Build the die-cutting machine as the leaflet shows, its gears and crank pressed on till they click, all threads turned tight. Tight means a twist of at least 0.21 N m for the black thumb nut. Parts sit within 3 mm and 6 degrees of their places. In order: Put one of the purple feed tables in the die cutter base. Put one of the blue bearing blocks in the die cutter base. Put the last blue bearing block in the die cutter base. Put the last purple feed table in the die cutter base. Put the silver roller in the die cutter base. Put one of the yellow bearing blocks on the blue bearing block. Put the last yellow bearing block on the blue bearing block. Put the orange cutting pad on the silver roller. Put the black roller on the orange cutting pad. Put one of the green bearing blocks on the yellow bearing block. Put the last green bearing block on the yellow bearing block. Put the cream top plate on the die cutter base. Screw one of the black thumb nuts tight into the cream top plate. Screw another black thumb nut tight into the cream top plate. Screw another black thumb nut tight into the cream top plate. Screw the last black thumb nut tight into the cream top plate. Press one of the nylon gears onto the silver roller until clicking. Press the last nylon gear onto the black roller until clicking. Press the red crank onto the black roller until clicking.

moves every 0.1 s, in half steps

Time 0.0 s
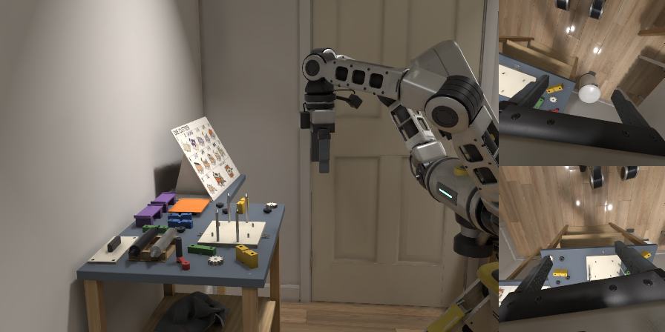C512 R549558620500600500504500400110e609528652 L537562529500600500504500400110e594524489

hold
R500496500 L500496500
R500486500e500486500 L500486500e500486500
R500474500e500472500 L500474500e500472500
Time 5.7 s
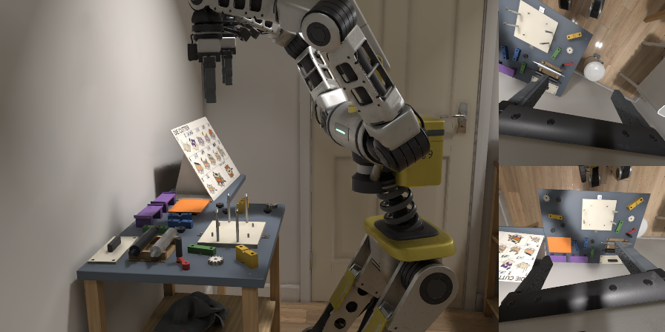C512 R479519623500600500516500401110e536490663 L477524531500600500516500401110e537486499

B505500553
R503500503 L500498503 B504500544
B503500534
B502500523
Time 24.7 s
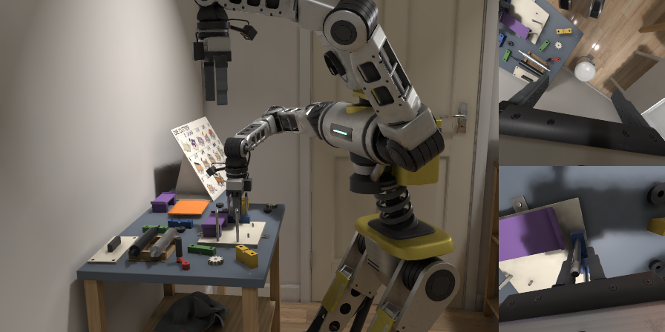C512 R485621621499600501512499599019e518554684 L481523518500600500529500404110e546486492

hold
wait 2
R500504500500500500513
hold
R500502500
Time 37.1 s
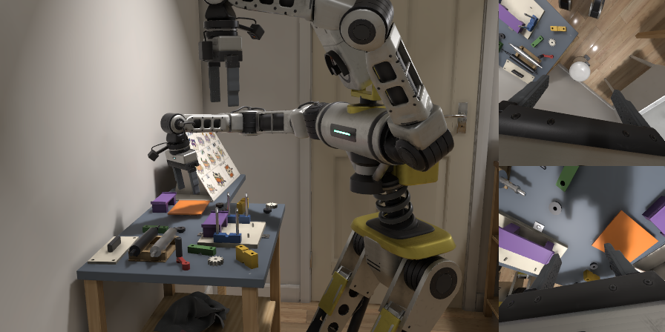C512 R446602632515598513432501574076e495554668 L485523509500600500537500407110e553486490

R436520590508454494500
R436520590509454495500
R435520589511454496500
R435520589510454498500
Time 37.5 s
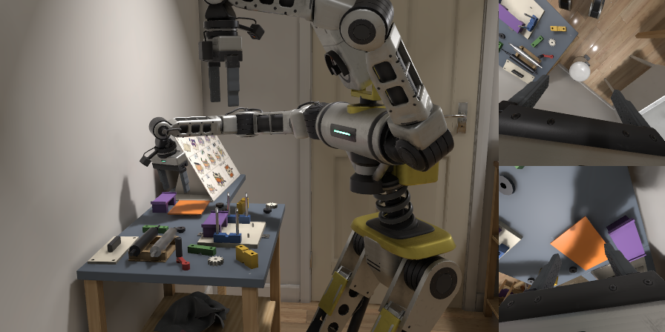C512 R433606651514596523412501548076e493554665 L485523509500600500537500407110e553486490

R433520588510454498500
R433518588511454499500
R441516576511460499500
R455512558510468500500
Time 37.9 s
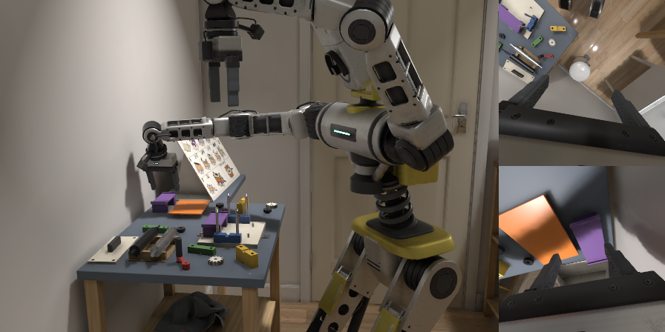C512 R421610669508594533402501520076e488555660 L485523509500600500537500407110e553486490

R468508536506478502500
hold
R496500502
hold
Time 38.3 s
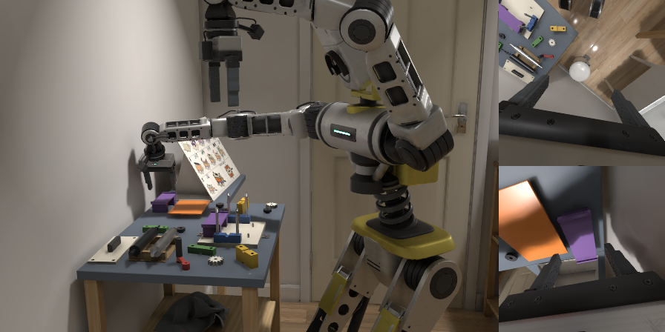C512 R418610672505594535401500513076e487555658 L485523509500600500537500407110e553486490

hold
R497518503
R499536507
R501546508
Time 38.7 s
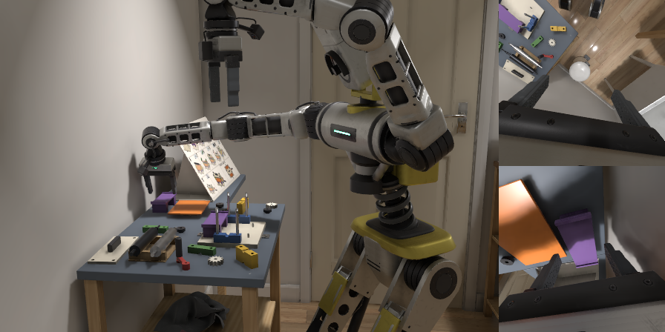C512 R418615673505594535401500513076e487556657 L485523509500600500537500407110e553486490

R501544508
R501534506
R502524504500502500500
R500512503
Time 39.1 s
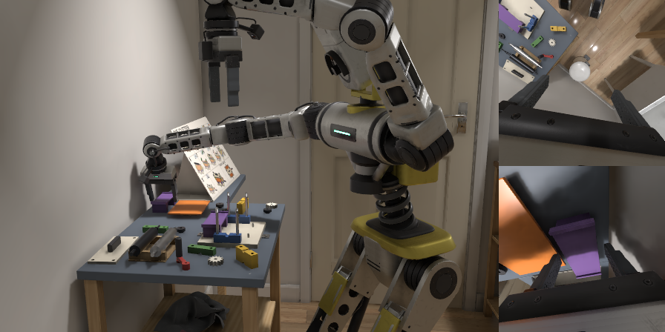C512 R418622675505594535401500514076e487559656 L485523509500600500537500407110e553486490

hold
hold
hold
R500500500500500500460
R500500500500500500460
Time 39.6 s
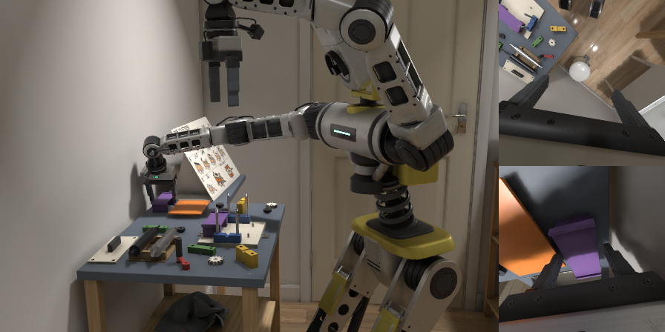C512 R418622675505594535401500514058e487559656 L485523509500600500537500407110e553486490

R500500500500500500460
R500500500500500500490
R500488500500500500490
R500466500500500500490
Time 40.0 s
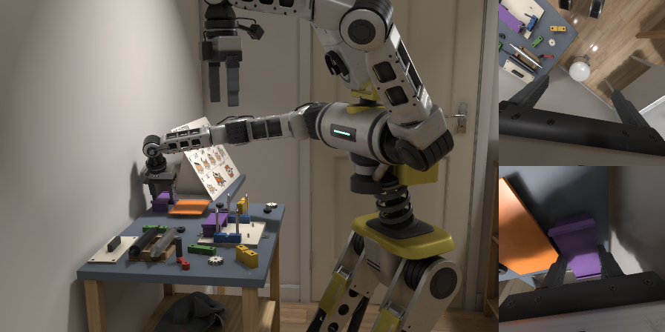C512 R418620675505594535401500514053e487559656 L485523509500600500537500407110e553486490

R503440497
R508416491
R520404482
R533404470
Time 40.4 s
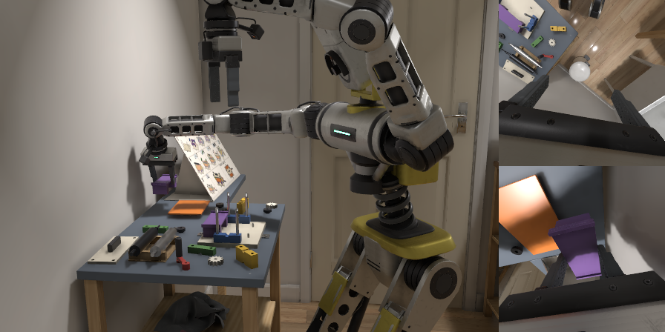C512 R421602672504594535401500514053e489553661 L485523509500600500537500407110e553486490

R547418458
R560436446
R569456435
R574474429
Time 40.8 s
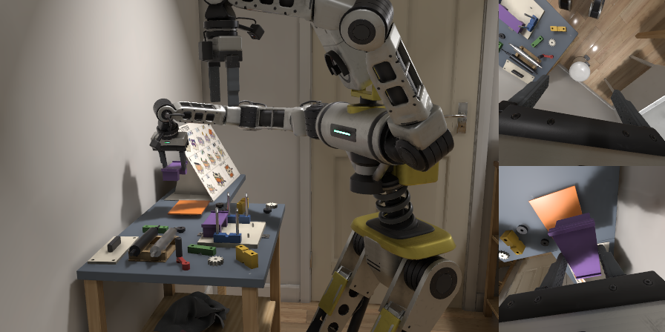C512 R433590660504594535401499513054e496549669 L485523509500600500537500407110e553486490

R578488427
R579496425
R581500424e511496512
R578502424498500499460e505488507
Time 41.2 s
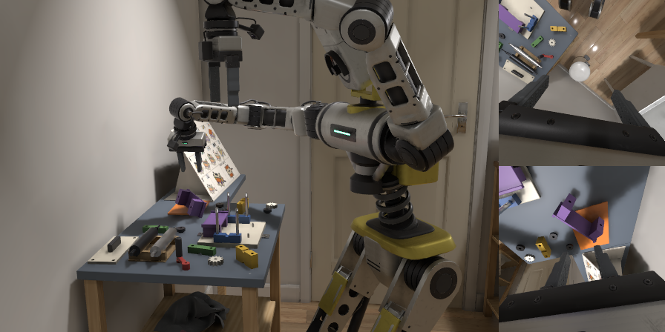C512 R450589644504593535401499513043e500549672 L485523509500600500537500407110e553486490

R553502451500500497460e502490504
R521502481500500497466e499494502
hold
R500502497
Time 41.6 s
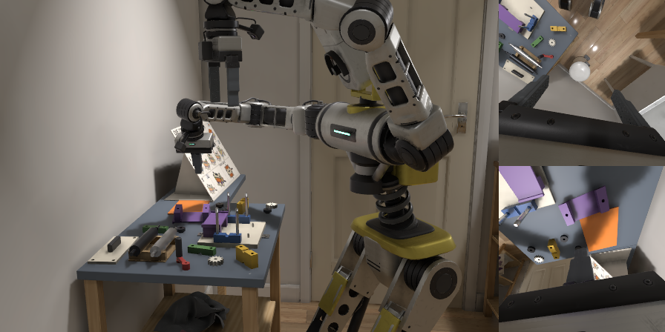C512 R454589639504593535401500513000e500547673 L485523509500600500537500407110e553486490

R501502498498500499500
hold
R500500500500500500540
R497504482496502502540
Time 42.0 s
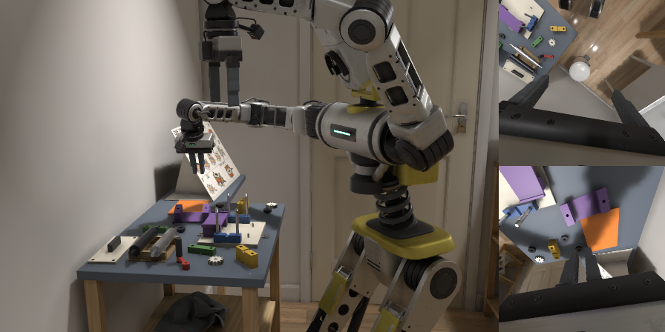C512 R455589639505594535401500513028e500547673 L485523509500600500537500407110e553486490

R490508456488506505540
R484516425480512509530
R479520400473516514500
R476522387470518517500
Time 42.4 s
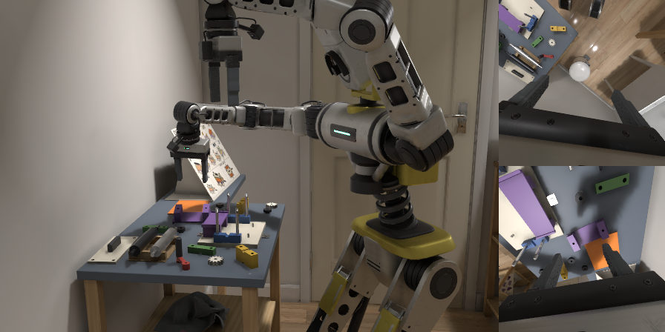C512 R450592621499598519403495523070e495548668 L485523509500600500537500407110e553486490

R476522384469520519500
R473522385468522520500
R471522383469522522500
R471520383471520523500
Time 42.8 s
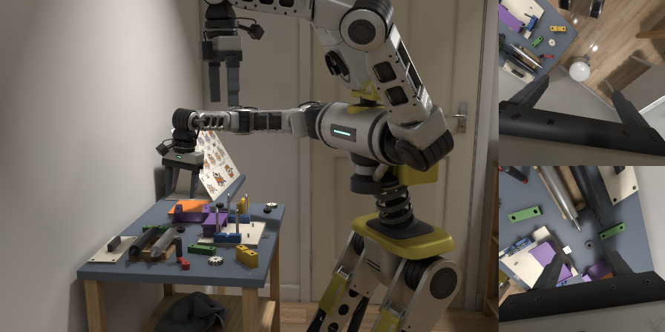C512 R444597597486599499409487540070e489552661 L485523509500600500537500407110e553486490

R473520385473522524500e471512456
R472520386471522526500
R469518387473524527500
R470518388476524527500
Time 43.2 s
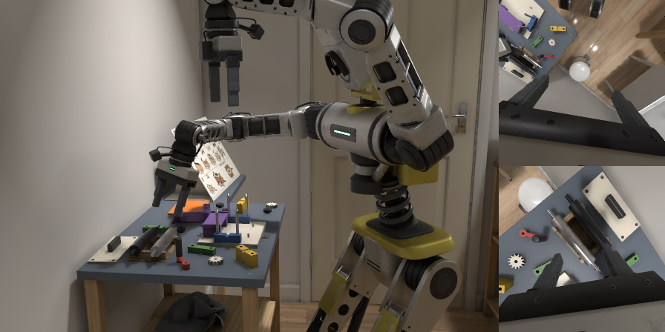C512 R438601573467593485421481558070e483555650 L485523509500600500537500407110e553486490

R470516388477524528500
R469516389476526529500
R471516391476526529500
R474514406481522526500
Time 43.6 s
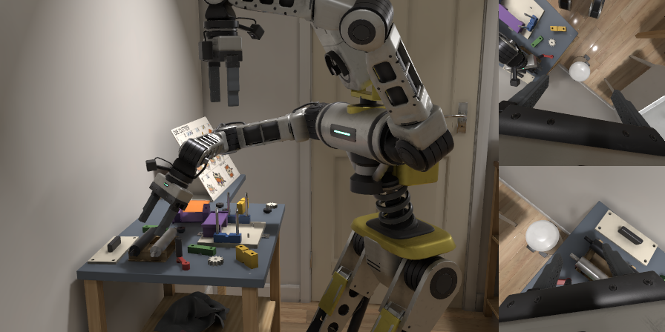C512 R432605549446581478437478574070e477562634 L485523509500600500537500407110e553486490

R479510428488518521500
R487506459491512514500
R494502485
hold
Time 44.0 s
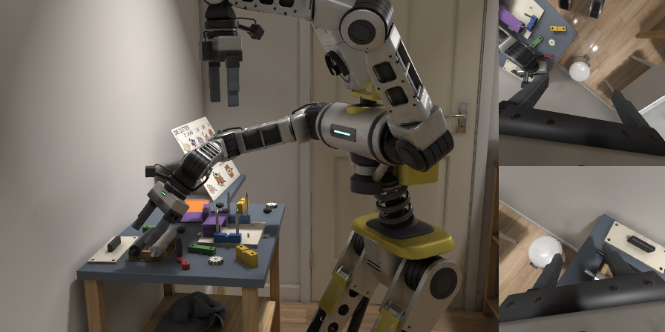C512 R429606542438576479444477580070e476566624 L485523509500600500537500407110e553486490

R499500502
hold
B500500496
B500500487
B500500473
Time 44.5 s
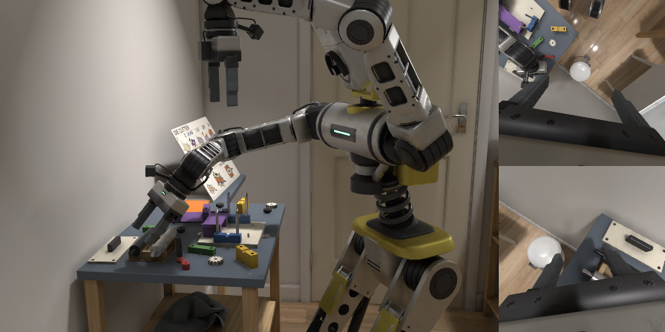C512 R429606544438575480445477581070e477566626 L485523511500600500535500406110e551486490

R500500503 L499500502 B500500460
B500500448
R500500503 L500500503 B500500439
L500500503 B500500432
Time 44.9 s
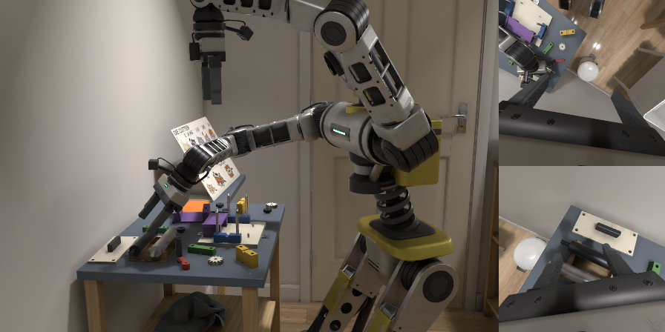C512 R427606567435575489458477588070e487566641 L477523525500600500521500402110e540486495

B500500427
R500500500 L499500502 B500500424
B500500423
B500500426
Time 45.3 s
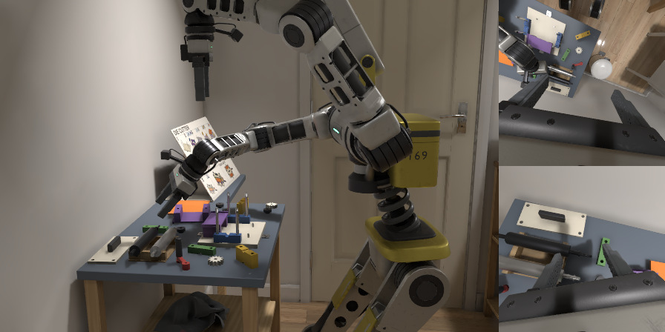C512 R431606601434575503478477595070e505566660 L470524550500600500499500400110e525486506

R500500500 B500500431
B500500439
B500500449
B500500460
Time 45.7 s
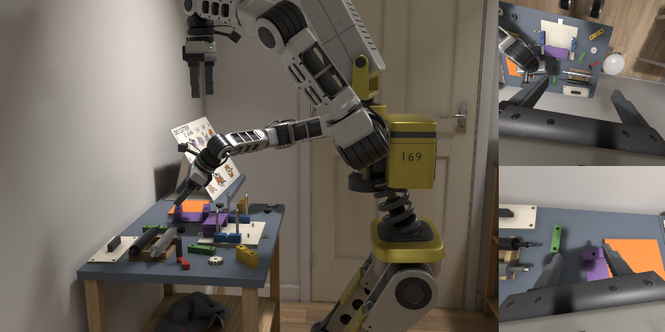C512 R439606628436575515496477597070e524566672 L468524571500600500481500402110e514486518

R500500497 L500500497 B500500472
B500500485
R498500496 L501500496
L500500497
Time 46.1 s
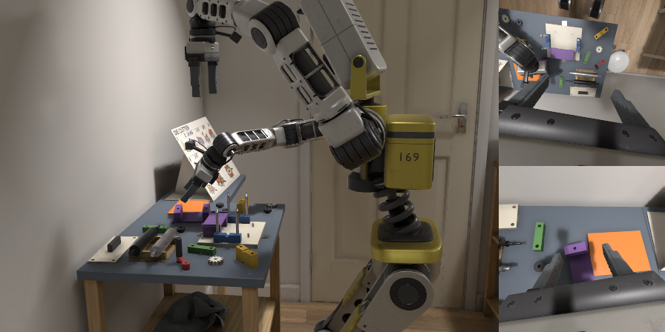C512 R443606635437575519501477597070e529566675 L469524576500600500475500403110e512486521

hold
hold
R498502499
R493516496503500500500
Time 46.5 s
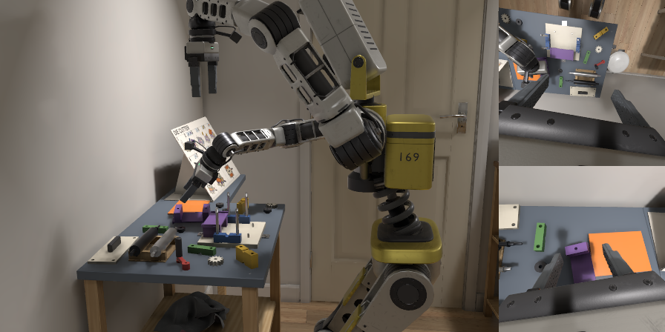C512 R442606635437575519501477597070e529566674 L469523576500600500475500403110e512486521

R484532494504498501500
R480542496504498501500
R482544500
R485542503
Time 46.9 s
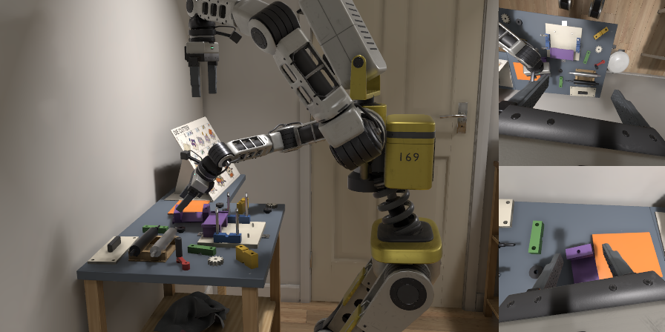C512 R438614634437575520501474597070e527569671 L469524576500600500475500403110e512486521

R486540504
R489534504
R492524504
R496514502
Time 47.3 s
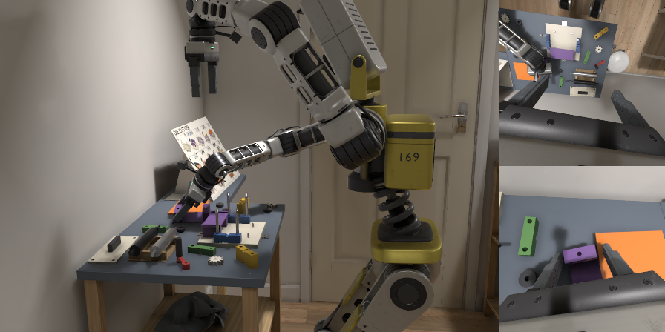C512 R436621635437575520501474597070e527572669 L469524576500600500475500403110e512486521

hold
hold
hold
R500498500500500500460 L500500500500500500466
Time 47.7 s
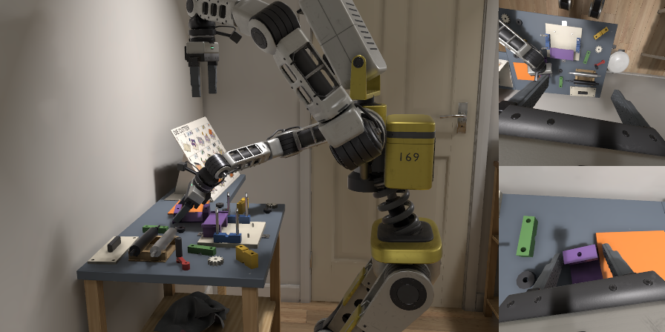C512 R436622635437575520501474597067e527572669 L469524576500600500475500403104e512486521

R500498500500500500460
R500500500500500500460
R500500500500500500490
R500488500500500500490 L501508496505490494500
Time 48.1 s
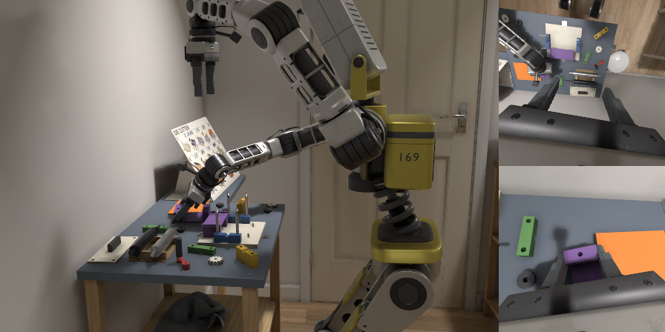C512 R436622635437575520501474597049e527572669 L469524576500600500476500403076e512486521

R500470500500500500490 L500522487514474480500e471522463
R501444498497502497500 L498536480521460468500
R504422495494506495500 L496544476526452462500
R512412489485512487500 L499548476529446459500
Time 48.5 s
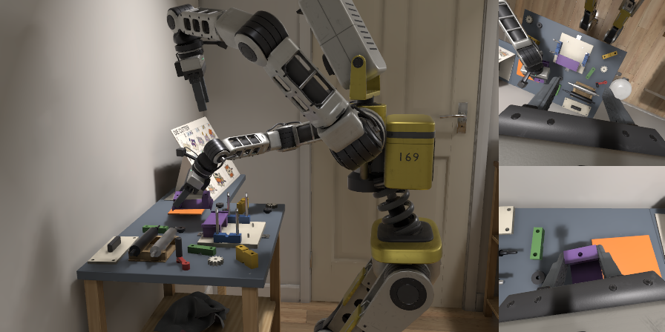C512 R437608635439577520503478597049e526568670 L468532572521596519509518402076e505491511

R524418481471522479500 L497546475530444457500e471552409
R528436472460530470500 L493546476531444456500e471566403
R532460467454534465500 L492544478530444457500e482568405
R535480467452536464500 L492544478530444457500e497564409
